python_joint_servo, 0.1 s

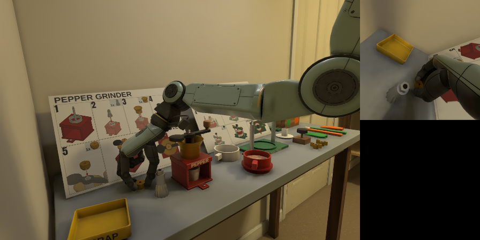R joints -21 11 82 30 -69 -54, 530 289 879, 1 1 -100, 34 94 1, 17, tips 20 37 148, 31 74 150, 7 73 148, -13 52 67. Torso joints 804. Camera 40 459 1152, 83 -53 -20, -55 -84 -5
arm.servo_j([-0.368, 0.188, 1.435, 0.518, -1.201, -0.942])
arm.gripper.move(0.017)
arm.move_thumb(0.020, 0.037, 0.148)
arm.move_index(0.031, 0.074, 0.150)
arm.move_middle(0.007, 0.073, 0.148)
arm.move_ring(-0.013, 0.052, 0.067)
torso.move(0.804)

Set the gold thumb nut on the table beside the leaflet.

arm.servo_j([-0.367, 0.187, 1.433, 0.519, -1.198, -0.945])
arm.gripper.move(0.003)
arm.move_thumb(0.020, 0.040, 0.148)
arm.move_index(0.031, 0.073, 0.150)
arm.move_middle(0.007, 0.072, 0.148)
arm.move_ring(-0.014, 0.052, 0.068)
